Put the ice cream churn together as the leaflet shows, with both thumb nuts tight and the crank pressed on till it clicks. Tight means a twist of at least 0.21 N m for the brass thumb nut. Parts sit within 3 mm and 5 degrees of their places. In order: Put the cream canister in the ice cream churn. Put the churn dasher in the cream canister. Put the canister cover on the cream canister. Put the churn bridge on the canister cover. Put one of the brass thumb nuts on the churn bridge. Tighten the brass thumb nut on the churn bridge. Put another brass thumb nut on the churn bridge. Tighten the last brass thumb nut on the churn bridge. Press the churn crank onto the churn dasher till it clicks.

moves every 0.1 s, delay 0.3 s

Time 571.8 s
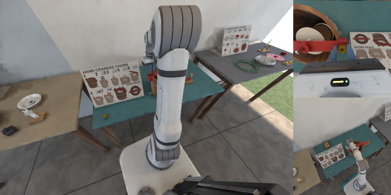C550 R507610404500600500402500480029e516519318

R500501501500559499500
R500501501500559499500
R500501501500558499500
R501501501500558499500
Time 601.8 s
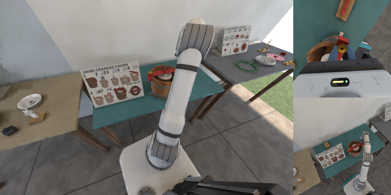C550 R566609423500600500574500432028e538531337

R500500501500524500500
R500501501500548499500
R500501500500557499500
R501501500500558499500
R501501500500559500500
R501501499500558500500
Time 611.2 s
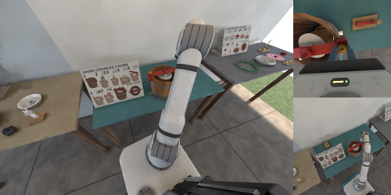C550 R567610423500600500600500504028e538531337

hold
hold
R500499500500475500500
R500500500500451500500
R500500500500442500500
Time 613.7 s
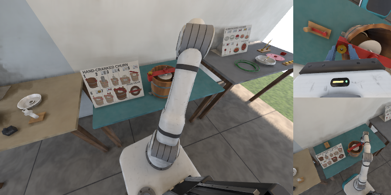C550 R566610423500600500447501415039e538531337

R500500499500441501500
R500500499500441501500
R500500500500444500461
R500500500500465500500
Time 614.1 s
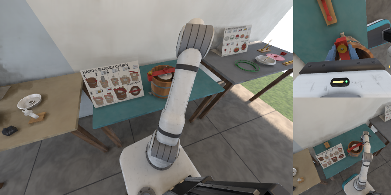C550 R566610423500600500532500405039e538531337

R500499500500487500500
hold
R500500501500504500500
R500500501500525500500
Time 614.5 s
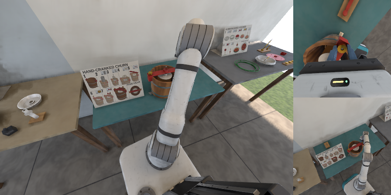C550 R566610423501600500582499443029e538531338

R500500501501547500500
R500500500500558500500
R500500500500560499500
R500500500500560499500
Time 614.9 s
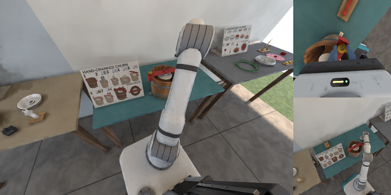C550 R566610423500600500567500426028e538531338

R501500500500560499500
R501500499500560500500
R500500499500559499500
R500500499500559499500
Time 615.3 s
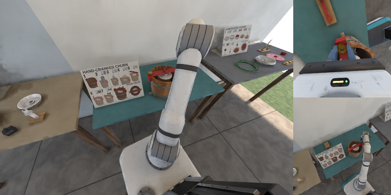C550 R566610423500600500484500401028e538531337

R500500498500560500500
R500500498500560500500
R500500498500559500500
R499500498499559500500
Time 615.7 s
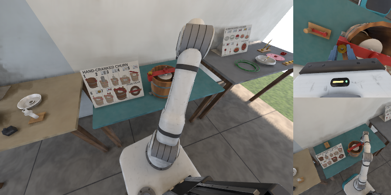C550 R566610424500600500414500450028e538531337

R499500498499560500500
R499500498499560500500
R498500498499559499500
R498500498499559499500
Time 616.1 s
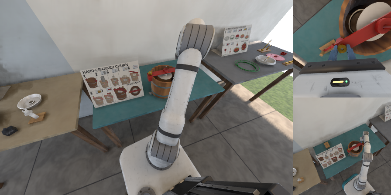C550 R567610424500600500406500535028e538531337

R498500498499559500500
R498500499500559500500
R498500499500560500500
R498500499500560500500
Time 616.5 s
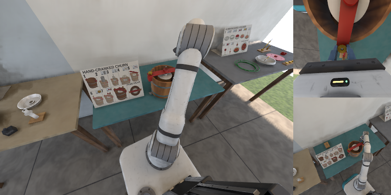C550 R567610423501600500468500595028e538531337

R498500500500559500500
R498500500500559500500
R498500500500560500500
R498500500500560500500
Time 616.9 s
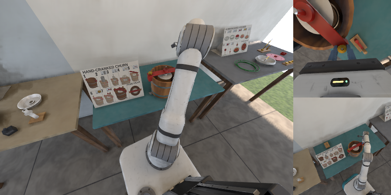C550 R567611423500600500553500585028e538531337

R499500501500555499511
R499500501500535499500
R499500501500513500500
hold
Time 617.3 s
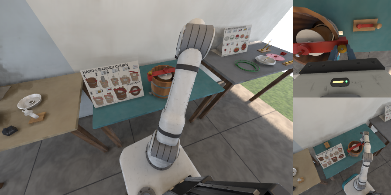C550 R567611423500600500599500513028e538531337

R500499499500496500500
R500499500500477500500
R500500500500457500500
R500500500500447500500
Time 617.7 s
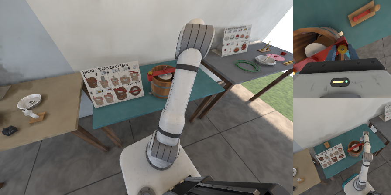C550 R566611423500600500600500493039e538531337

R500500500500445500500
R500499500500445501500
R500500500500446501500
R500500500500446500500
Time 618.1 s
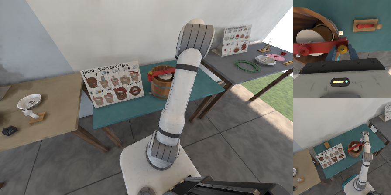C550 R566610423501600500585500553039e538531337

R500500499500445500500
R500500500500445500500
R500500500500446501500
R500499500500446501500
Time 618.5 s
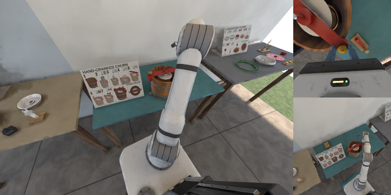C550 R566611423501600500520500598039e538531337

R500499500500445500500
R500500500500445500500
R500500500500445500500
R501500500500446500500
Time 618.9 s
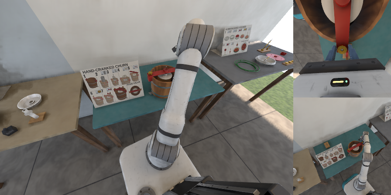C550 R566610423500600500443500582039e538531337

R500500499500446500500
R500500500500445500500
R500500500500449500461
R500500500500468500500
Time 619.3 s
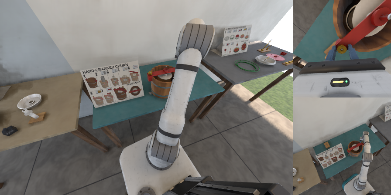C550 R566610423500600500401500515039e538531337

hold
R499499500
hold
R499499500500500500500
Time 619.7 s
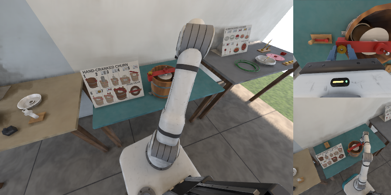C550 R567611423500600500410501457029e538531337

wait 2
R499499500500523500500
R499499500500545500500
R499499500500554500500
R499499500500555500500
R499499500500555500500
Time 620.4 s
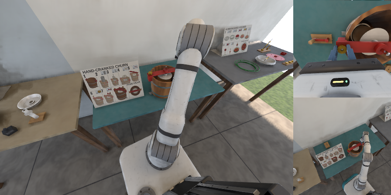C550 R567611423500600500403500477028e538531337

R499499500500553500500
R499499500500547499500
R499499500500541499500
R499499500500537500500
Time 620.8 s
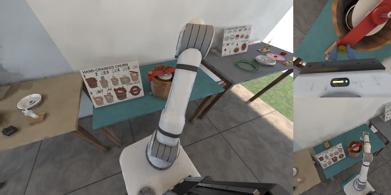C550 R566611423500600500416500555028e538531337

R500499500500536500500
R500499500500537500500
R500499499500537500500
R500499499500537500500
